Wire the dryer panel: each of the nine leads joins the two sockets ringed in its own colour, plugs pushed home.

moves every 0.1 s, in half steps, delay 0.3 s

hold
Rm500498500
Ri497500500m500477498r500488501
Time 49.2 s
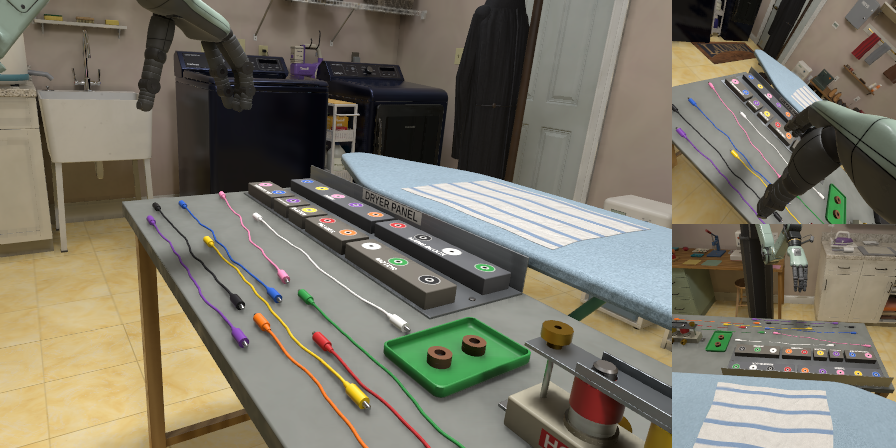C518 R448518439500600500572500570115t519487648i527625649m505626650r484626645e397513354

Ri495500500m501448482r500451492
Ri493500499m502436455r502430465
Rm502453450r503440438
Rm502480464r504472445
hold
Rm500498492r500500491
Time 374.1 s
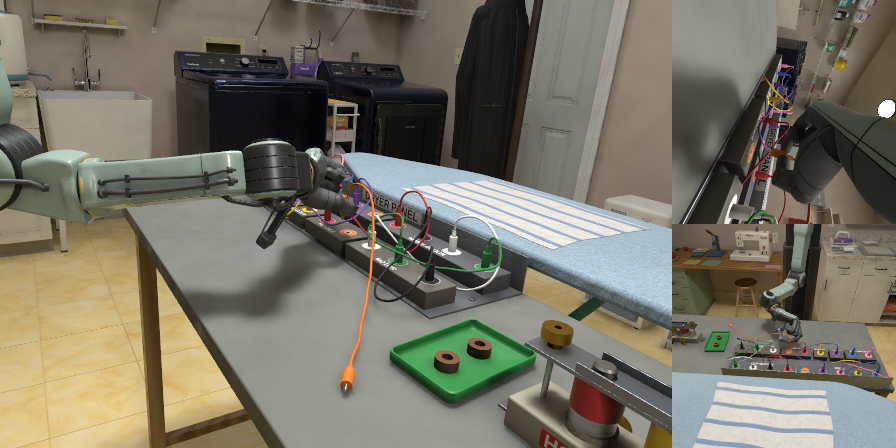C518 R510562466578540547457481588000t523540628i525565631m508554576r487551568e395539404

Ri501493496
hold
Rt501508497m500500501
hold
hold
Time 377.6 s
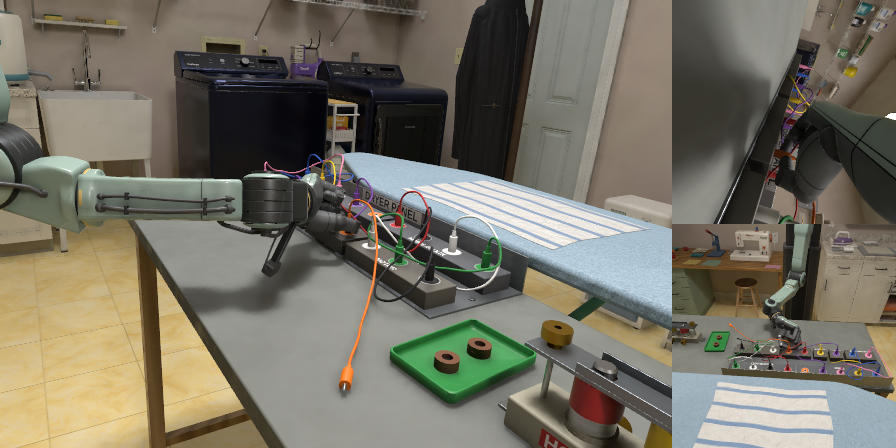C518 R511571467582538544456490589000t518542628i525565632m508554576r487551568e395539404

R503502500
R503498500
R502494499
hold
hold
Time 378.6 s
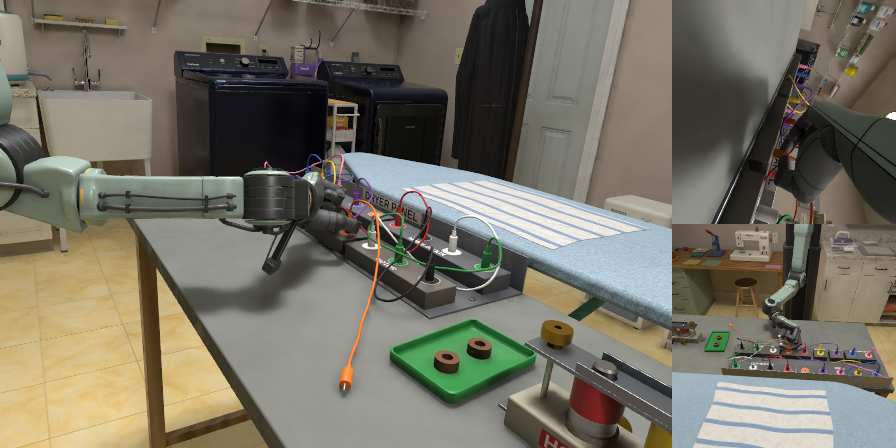C518 R511571467581539544457490589000t520542629i525565632m508554576r487551568e395539404

Rt500499500i499500500
Ri499501500
Rt501499500
Rt501499500i500500499
R492498496t501495500i500504499
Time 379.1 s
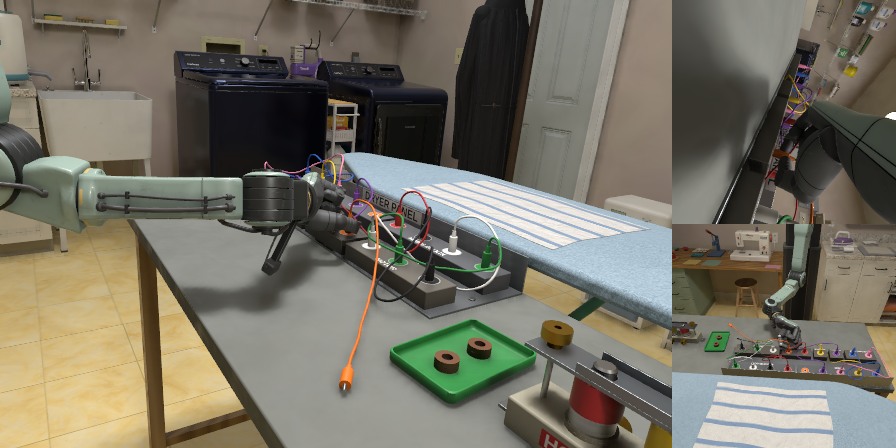C518 R511571467581538544457489589000t519541629i524566632m508554576r487551568e395539404

R480490488t502492501i499511498m500499506r500498505
R465478474498500501500t502491500i499513498m500499507r500497508
R457468457496502505500t501491500i498512499m500500507r500497508
R471470426491506517500t501491499i499509500m500500507r500499507
R493480396485510529500t499490504i499509501m500499506
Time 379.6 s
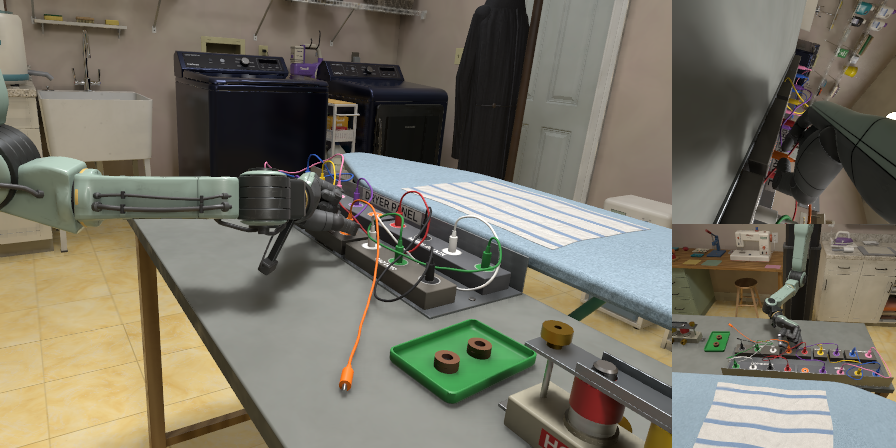C518 R509570466581539544457490589008t521536629i524571631m508554577r487551569e393540404

R514496378481512537500i499507500m500499505
R528506372479514542500t499497502r500500501
R534508370480514543500t500500499
R532510369480516543500t501502496
R531510367481516545500
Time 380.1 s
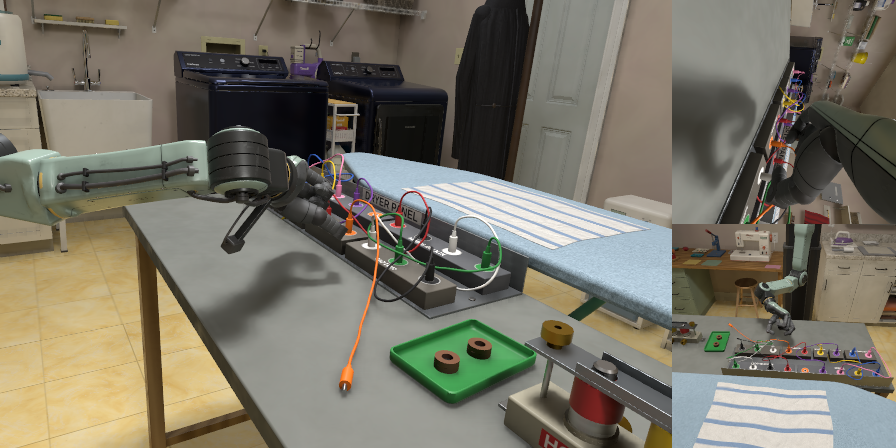C518 R504565439572561532466492594031t521521632i522589630m508552589r487548579e393539400

R532510369484516545500
R532510369484516545500
R532510371486516544500
R529506381489516541500
R525506395491514537500
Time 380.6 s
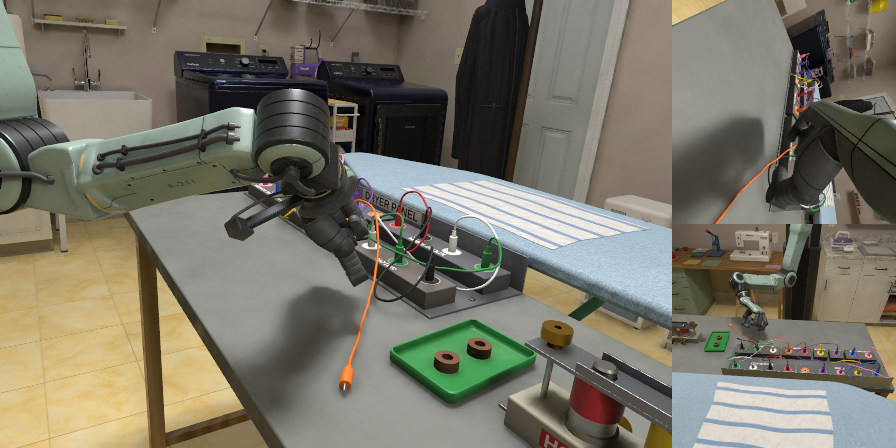C518 R510569407548586514480495598029t522523628i522590630m508552589r487548579e412535393

R519504414490510530500
R516504432493508523500
R510502454497506515500
R506500472497504510500
R503500488
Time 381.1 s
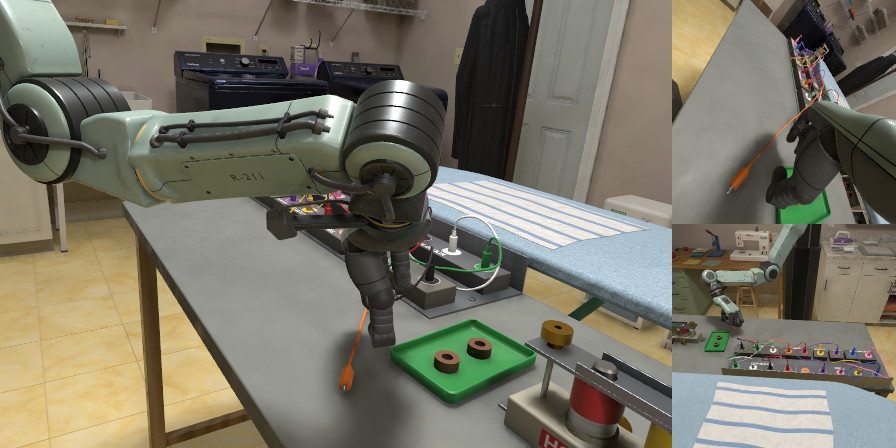C518 R516572374513599502494499600029t522523628i522590630m508552589r487548579e438518376

hold
hold
hold
hold
R500498500500508500500
